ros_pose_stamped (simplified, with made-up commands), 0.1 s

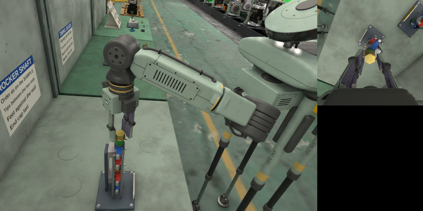R 747 72 277, 0 1 -100, 93 37 0, 36. Base. Camera 833 528 689, -33 -77 -55, -94 31 13
pose: {position: {x: 0.7474, y: 0.0719, z: 0.2767}, orientation: {x: -0.560, y: -0.829, z: -0.002, w: 0.002}}
gripper: {position: 0.0355}
base: {forward: 0.0000, left: 0.0000, turn_left: 0.000}

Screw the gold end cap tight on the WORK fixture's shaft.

pose: {position: {x: 0.7471, y: 0.0720, z: 0.2767}, orientation: {x: -0.557, y: -0.830, z: -0.002, w: 0.002}}
